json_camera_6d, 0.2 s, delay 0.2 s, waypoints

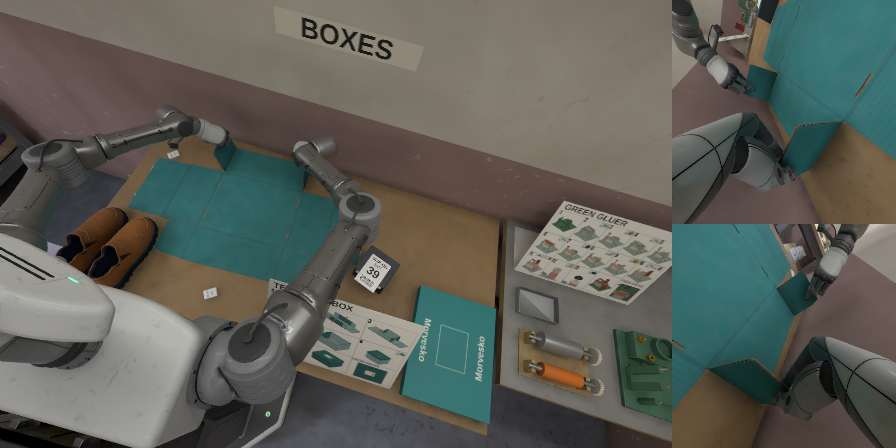R -109 -243 1206, 17 10 98, -92 -35 20, 0, tips 17 41 134, 18 55 135, 7 48 68, -11 46 61. L -441 -326 1216, -2 -14 99, -95 -29 -6, 0, tips 17 -42 135, 17 -59 136, 7 -49 68, -11 -46 60. Base. Camera 1062, 9 -45 -89
{"right": {"position": [-0.109, -0.243, 1.206], "rotation": [-0.358, 0.933, -0.034, -0.918, -0.345, 0.196], "gripper": 0.000, "thumb": [0.017, 0.041, 0.134], "index": [0.018, 0.055, 0.135], "middle": [0.007, 0.048, 0.068], "ring": [-0.011, 0.046, 0.061]}, "left": {"position": [-0.441, -0.326, 1.216], "rotation": [-0.299, 0.945, 0.132, -0.954, -0.294, -0.058], "gripper": 0.000, "thumb": [0.017, -0.042, 0.135], "index": [0.017, -0.059, 0.136], "middle": [0.007, -0.049, 0.068], "ring": [-0.011, -0.046, 0.060]}, "base": [0.000, 0.000, 0.000]}

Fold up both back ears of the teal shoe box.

{"right": {"position": [-0.109, -0.243, 1.206], "rotation": [-0.347, 0.937, -0.035, -0.922, -0.335, 0.193], "gripper": 0.000, "thumb": [0.020, 0.065, 0.124], "index": [0.023, 0.031, 0.124], "middle": [0.007, 0.048, 0.068], "ring": [-0.011, 0.046, 0.060]}, "left": {"position": [-0.441, -0.326, 1.215], "rotation": [-0.303, 0.944, 0.130, -0.953, -0.297, -0.064], "gripper": 0.003, "thumb": [0.016, -0.035, 0.133], "index": [0.016, -0.067, 0.135], "middle": [0.007, -0.048, 0.071], "ring": [-0.011, -0.045, 0.063]}, "base": [0.001, 0.000, -0.001]}
